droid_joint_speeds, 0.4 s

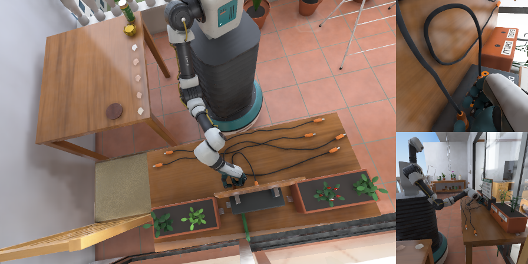R joints 34 17 86 37 -63 -95, 674 -314 47, 70 -32 -63, 31 94 -14, 10, tips 17 29 107, 17 65 108, 6 43 74, -10 40 66, -21 39 60. Torso joints 235. Base. Camera 748 -345 1020, -36 1 -93, 46 87 -17

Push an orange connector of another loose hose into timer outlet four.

[-0.05, 0.02, 0.05, 0.01, 0.01, 0.01, 0.96, 0.002, 0.010, 0.000, 0.003, -0.013, 0.001, 0.000, 0.000, 0.000, 0.000, 0.000, 0.000, 0.000, 0.000, 0.000, 0.000, 0.000, 0.000, 0.000]
